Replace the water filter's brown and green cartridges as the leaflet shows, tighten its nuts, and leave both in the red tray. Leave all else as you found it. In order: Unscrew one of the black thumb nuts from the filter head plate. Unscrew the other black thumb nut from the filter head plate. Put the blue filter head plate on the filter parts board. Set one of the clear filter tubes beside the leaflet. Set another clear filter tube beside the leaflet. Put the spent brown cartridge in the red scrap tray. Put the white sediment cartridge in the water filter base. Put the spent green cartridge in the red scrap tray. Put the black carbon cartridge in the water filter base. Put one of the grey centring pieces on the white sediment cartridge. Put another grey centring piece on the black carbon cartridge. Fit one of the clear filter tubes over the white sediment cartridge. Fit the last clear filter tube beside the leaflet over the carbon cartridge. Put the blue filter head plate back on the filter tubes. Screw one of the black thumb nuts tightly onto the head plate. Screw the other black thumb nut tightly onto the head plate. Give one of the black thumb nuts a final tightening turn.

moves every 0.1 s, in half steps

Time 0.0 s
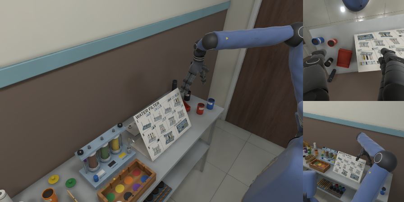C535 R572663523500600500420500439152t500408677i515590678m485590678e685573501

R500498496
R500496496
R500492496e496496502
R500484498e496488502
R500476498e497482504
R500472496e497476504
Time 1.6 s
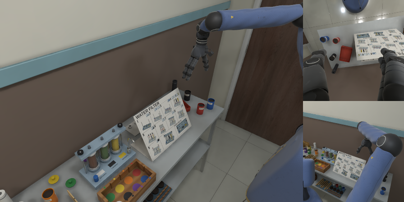C535 R572637523500600500420500439152t500408677i515590678m485590678e684548500

R500458496e497464504
R500458496e496462502
R500458498e497462504
R500454496e496462502
R500456496e496462502
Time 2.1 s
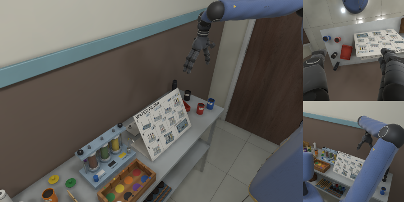C535 R572626523500600500420500439152t500408677i515590678m485590678e684537500

R500460496e497462504
R500456496e497460504
R500456496e497460504
R500454496e496460502
R500456496e496462502
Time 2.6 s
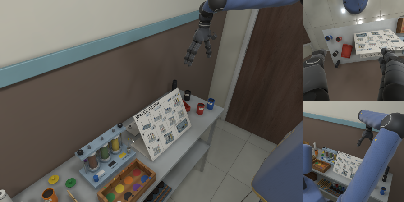C535 R572614523500600500420500439152t500408677i515590678m485590678e684526500

R500458496e496462502
R500456496e496462502
R500454496e496462502
R500458496e497462504
R500456496e495462505
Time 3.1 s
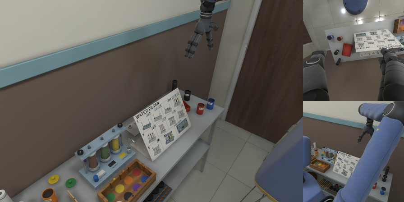C535 R572604523500600500420500439152t500408677i515590678m485590678e685514500

R500454496e494460503
R500454496e496460500
R500458496e496462502
R500460496e497464504
R500458496e497464504
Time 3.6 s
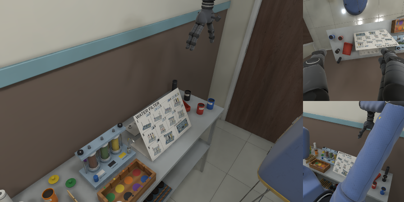C535 R572592523500600500420500439152t500408677i515590678m485590678e684503500

R500458496e497462504
R500456496e496462502
R500456496e496462502
R499458494e496462502
R499458494e495462505
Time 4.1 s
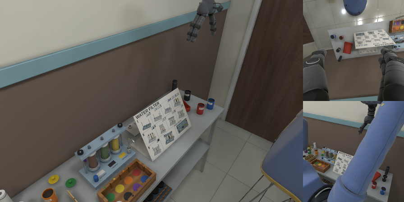C535 R572580523500600500420500439152t500408677i515590678m485590678e685492500

R500456496e495462505
R500456496e496462502
R500458496e496464502
R500464496e497466506
R500472496e497468510
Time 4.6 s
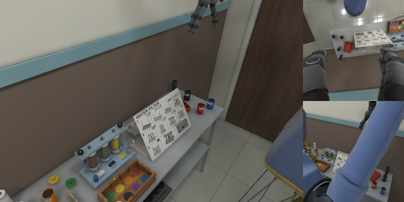C535 R572570523500600500420500439152t500408677i515590678m485590678e685481500

R500478496e497478508
R500484496e497490504
Re496498502
hold
hold
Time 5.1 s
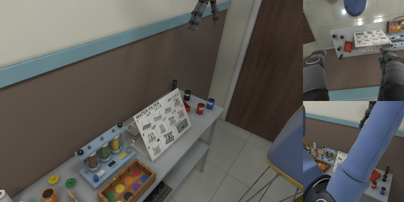C535 R572567523500600500420500439152t500408677i515590678m485590678e685477501

hold
B501503501
B503509504
B505516508
B507523512
